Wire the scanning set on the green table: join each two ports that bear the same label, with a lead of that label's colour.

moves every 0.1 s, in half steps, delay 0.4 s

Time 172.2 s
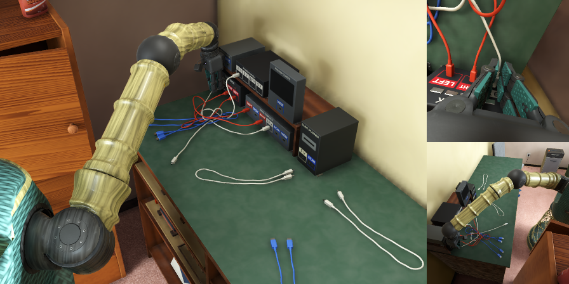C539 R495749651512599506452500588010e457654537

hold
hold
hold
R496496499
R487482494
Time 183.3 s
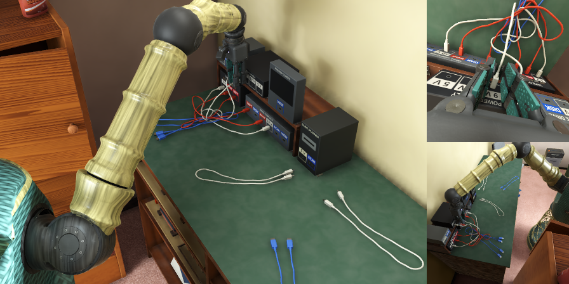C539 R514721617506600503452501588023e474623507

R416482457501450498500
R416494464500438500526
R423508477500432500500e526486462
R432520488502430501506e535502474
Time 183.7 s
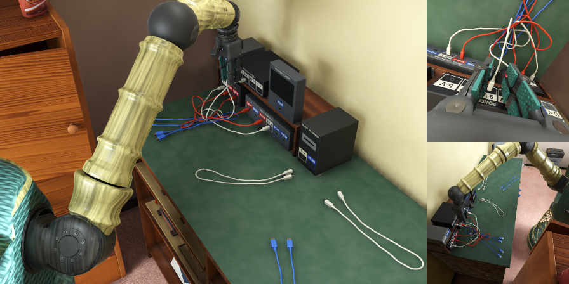C539 R507716613506600504445501583031e472618503

R441528495502430501500e537514487
R448530501502428501500e542522496
R451532503502428501500e544526500
R453532503503428500500e541532503
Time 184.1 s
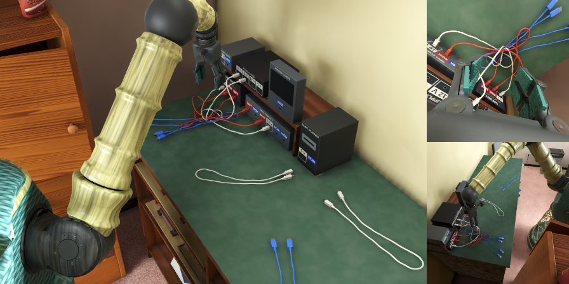C539 R489716606505600507412501548066e473609493

R452530502503428500500e540534505
R448528501502428501500e539536506
R444530498502428501500e535536511
R444530498502428501500e531536513
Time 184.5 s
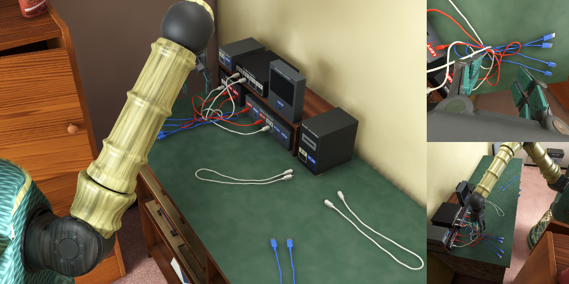C539 R477723606500600509400500495066e481613491

R443530497502430501500e527538517
R439532496502430501500
R436534496502430501500
R433534496500430503500
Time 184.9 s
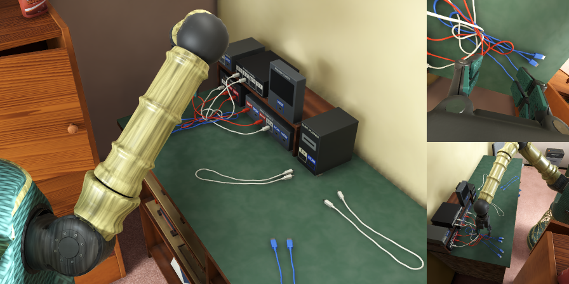C539 R466730606494599509418500442066e489621493

R430534497500434503500
R429532495502440501500e499534533
R437526494502456501500
R451520496500474500500
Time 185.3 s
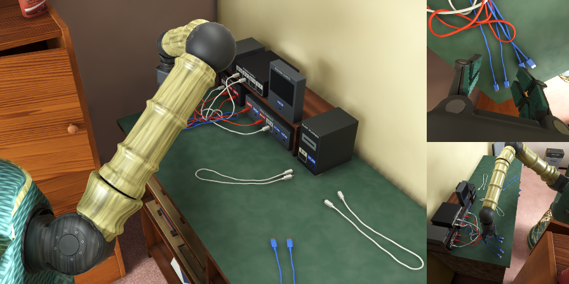C539 R452737605490599505460500408066e493629497

R470510499500486500500
R487504500
hold
hold
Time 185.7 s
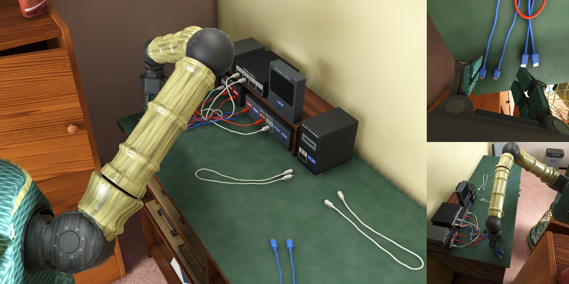C539 R438744604488599500499500400066e492635504

hold
hold
hold
R500498500
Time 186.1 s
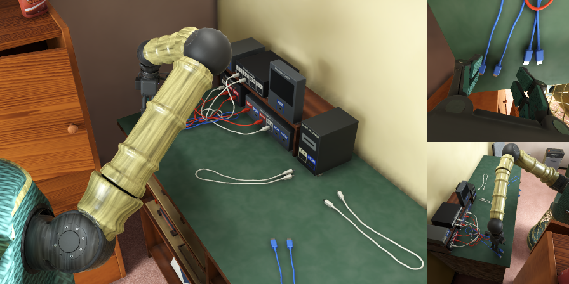C539 R435745604488599500503500400066e491636506

hold
R498498499
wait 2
R501514498500502500460
R503528497500504500460
R504534495500506500460
R501534496500506500476
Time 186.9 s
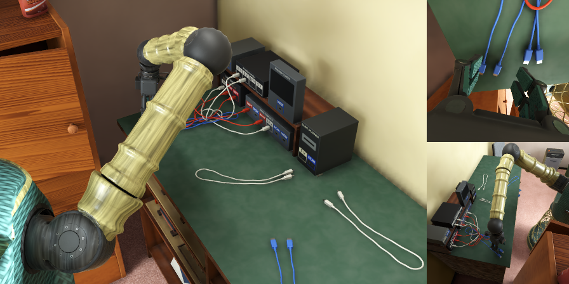C539 R435745604488599500503500400066e491636506

R500532497500504500500
R498528499
R498522499
R500514500
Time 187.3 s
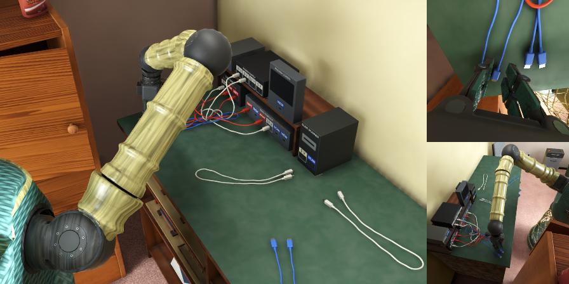C539 R436752603488599500499500400026e491638508

R500506500
hold
R500502500500500500476
hold
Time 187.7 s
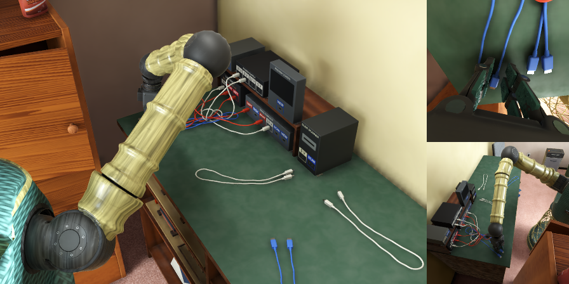C539 R436757603488599500498500400024e490639509

hold
hold
hold
hold
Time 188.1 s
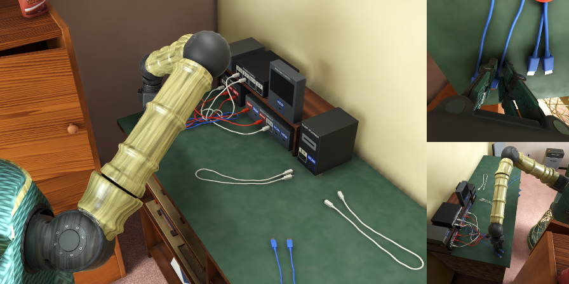C539 R436757603488599500498500400014e490639509

R506478499500504500500e509494489
R514450499500512500500e512480473
R524420494500528500500e508458460
R530404491500542500500e504444449
R540402492500552500500e500442443
R549410491499558502500
